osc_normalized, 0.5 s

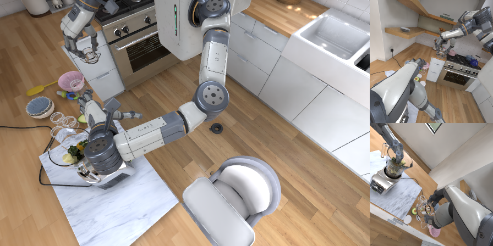R 386 -76 1411, 2 -14 -99, 100 2 2, 29, tips 14 23 124, 23 68 125, 6 66 125, -10 43 55, -22 42 51. L 414 154 1379, -70 -42 -58, -44 89 -11, 96, tips 16 36 106, 21 -130 107, 4 -130 108, -13 -131 104, -31 -125 83. Camera 478 535 1825, -34 -38 -86, -77 64 1

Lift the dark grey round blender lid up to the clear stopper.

[0.013, -0.172, -0.010, -0.010, -0.001, 0.216, 0.72, 0.001, -0.009, 0.005, -0.002, 0.000, 0.000, 0.006, -0.003, 0.002, 0.000, 0.000, 0.000, 0.000, 0.000, 0.000, -0.373, 0.437, -0.040, 0.371, -0.288, -0.130, -1.00, 0.000, 0.000, 0.000, 0.000, 0.000, 0.000, 0.000, 0.000, 0.000, 0.000, 0.000, 0.000, 0.000, 0.000, 0.000]
